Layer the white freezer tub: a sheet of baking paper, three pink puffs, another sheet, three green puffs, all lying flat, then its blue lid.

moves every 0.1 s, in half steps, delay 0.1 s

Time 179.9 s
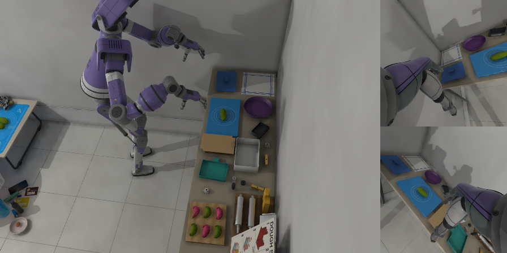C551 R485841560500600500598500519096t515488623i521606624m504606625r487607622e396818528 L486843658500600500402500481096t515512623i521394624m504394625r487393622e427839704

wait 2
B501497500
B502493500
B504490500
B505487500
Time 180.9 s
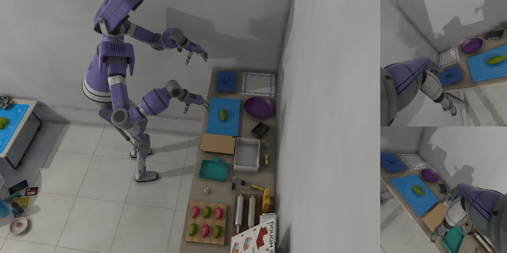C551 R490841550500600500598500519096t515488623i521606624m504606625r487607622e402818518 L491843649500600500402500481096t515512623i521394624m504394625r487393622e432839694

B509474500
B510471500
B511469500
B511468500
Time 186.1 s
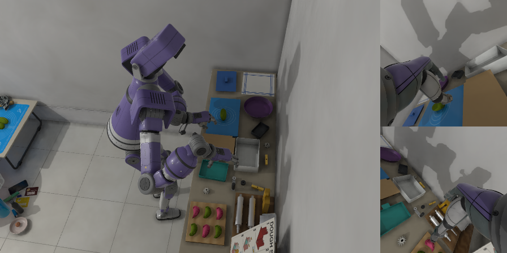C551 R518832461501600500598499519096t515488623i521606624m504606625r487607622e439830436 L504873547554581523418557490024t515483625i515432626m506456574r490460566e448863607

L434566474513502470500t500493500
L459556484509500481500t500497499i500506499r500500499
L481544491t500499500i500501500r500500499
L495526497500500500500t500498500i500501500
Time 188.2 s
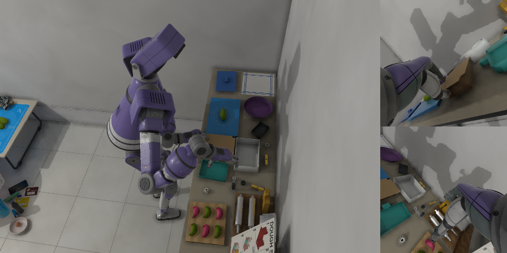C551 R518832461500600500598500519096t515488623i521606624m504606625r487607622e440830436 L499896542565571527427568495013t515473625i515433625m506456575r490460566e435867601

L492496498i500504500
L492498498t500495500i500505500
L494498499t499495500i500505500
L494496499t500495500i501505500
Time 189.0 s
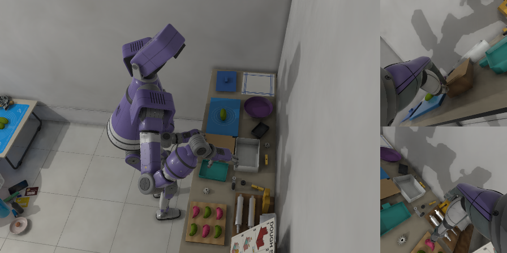C551 R518832461500600500598500519096t515488623i521606624m504606625r487607622e440830436 L497895542565571527427568495000t515461625i516444626m506456575r490460566e434868601

L502488500t500494500i501506499
L506476499t500494499i501507498
L513460497t500495499i500505499
L519444496t500496498m500500499r500500499e523496499
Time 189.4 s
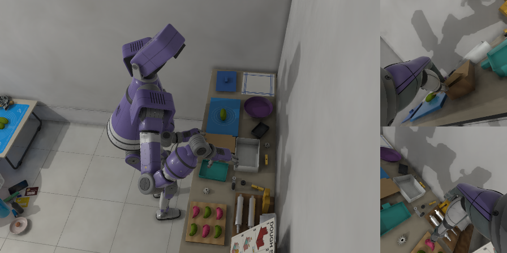C551 R518832461500600500598500519096t515488623i521606624m504606625r487607622e440830436 L498891542565571527427568495000t515459626i516446626m506456575r490460566e435867601

L530430495m500500498r500500498e532494495
L543420494i501505499e536492488
L549412491e541490483
L551406492e546488478
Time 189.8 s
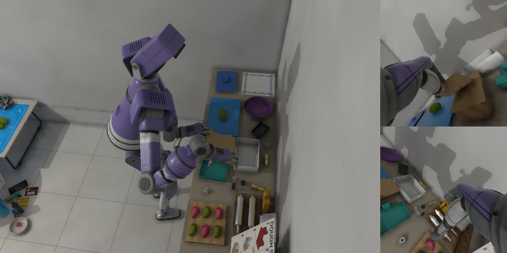C551 R518832461500600500598500519096t515488623i521606624m504606625r487607622e440830436 L504878541565571527427568495000t515461625i516447626m506456573r490460565e440866600

L545404492e545486474
L536408494e541484473
L527422492e543482475
L519440488500502498500e551476485
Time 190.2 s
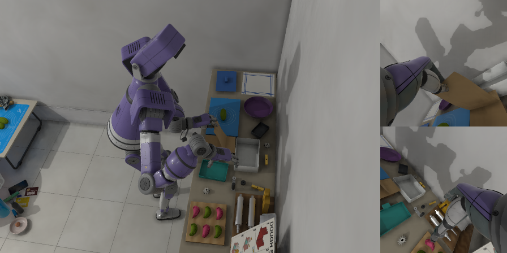C551 R518832461500600500598500519096t515488623i521606624m504606625r487607622e440830436 L515855539564571527427568495000t515460625i517447626m506456573r490460564e453862594

L518462486500518498500e544480513
L523482483500534500500e529486542
L529494480500542500500e524488555
L537496474500548500500e528482562
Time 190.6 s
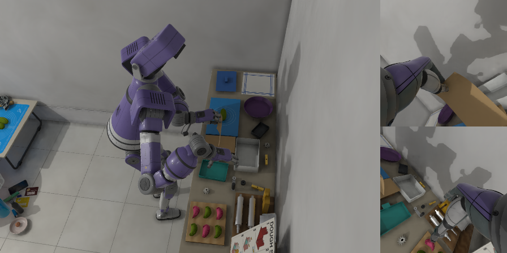C551 R518832461500600500598500519096t515488623i521606624m504606625r487607622e440830436 L520848535568571516427568507000t515460625i517447626m506456573r490460564e460858600

L542500469500552500500e532476565
R500500500 L542500469498552500500e534468564
L544502469498550500500e539460561
L544502469500550500500
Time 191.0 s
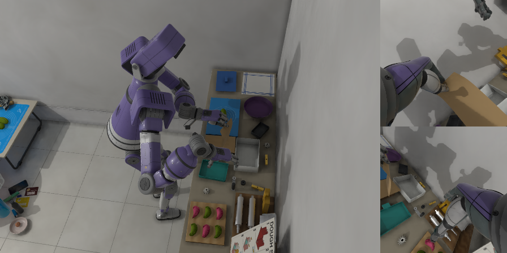C551 R518832461500600500598500519096t515488623i521606624m504606625r487607622e440830436 L529848527570571490435568534000t515460625i517447626m506456573r490460564e468852613

L545500467500552502500
L547500468498552501500
L547502468498552501500
L547502468500552502500
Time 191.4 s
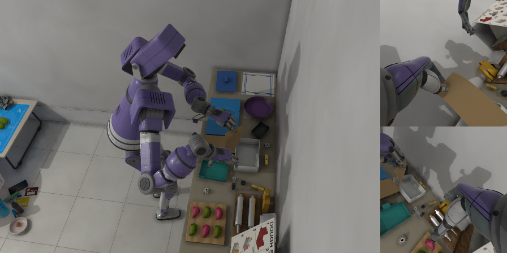C551 R518832461500600500598500519096t515488623i521606624m504606625r487607622e439830436 L537848520563571469449568553000t514460625i517447626m506456573r490460564e475843620

L549500468500550502500
L549500468498550501500
L549500468498550501500
L549500468498548500500
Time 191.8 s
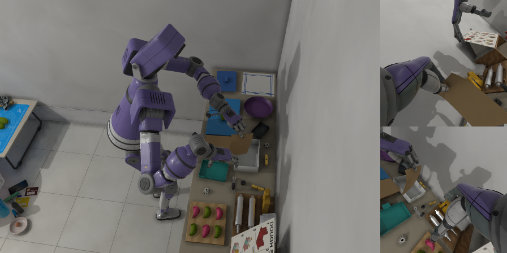C551 R518832461500600500598500519096t515488623i521606624m504606625r487607622e440830436 L548848510544571445476568569000t514460625i517447626m506456573r490460564e492819619

L540500477500538500500
L528498486502526500500
L512498493500514500500
L502500499500504500500
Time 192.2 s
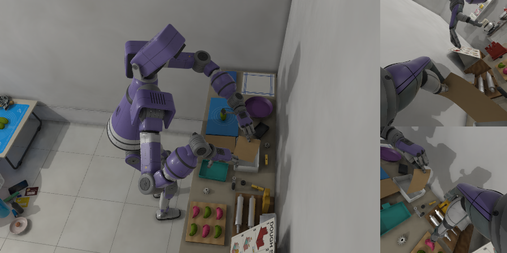C551 R518832461500600500598500519096t515488623i521606624m504606625r487607622e440830436 L554848506529571436493568573000t514460625i517447626m506456573r490460564e497808609

hold
hold
hold
hold
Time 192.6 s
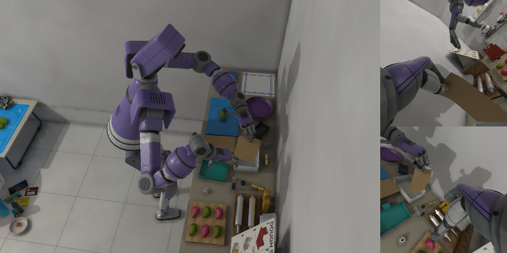C551 R518832461500600500598500519096t515488623i521606624m504606625r487607622e440830436 L555847505528571436495568573000t514460625i517447626m506456573r490460564e498808608

hold
hold
hold
hold
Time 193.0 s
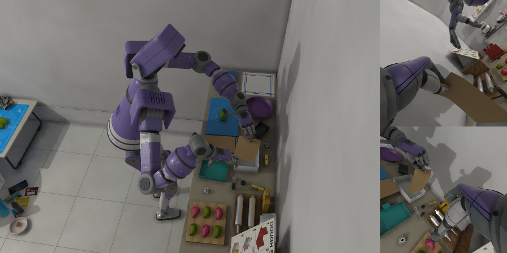C551 R518832461500600500598500519096t515488623i521606624m504606625r487607622e440830436 L555847505528571436495568573000t514460625i517447626m506456573r490460564e497808608

hold
hold
L500508500497492493500
L498518501497484487500
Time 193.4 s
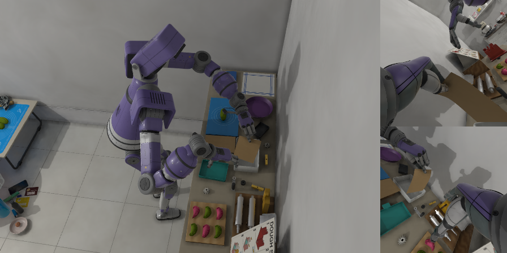C551 R518832461500600500598500519096t515488623i521606624m504606625r487607622e440830436 L555848505531570436494569572000t514460625i517447626m506456573r490460564e497810609

L497524503497484485500
L499528504497486487500
L500548502
L501564502
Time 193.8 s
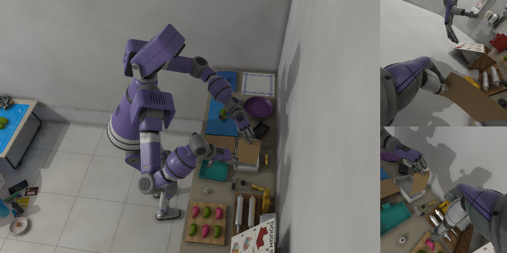C551 R517832461500600500598500519096t515488623i521606624m504606625r487607622e440830436 L555855506543566438493571570000t514460625i517447626m506456573r490460564e492823611

L502568509
L502562517
L503552530
L505542538
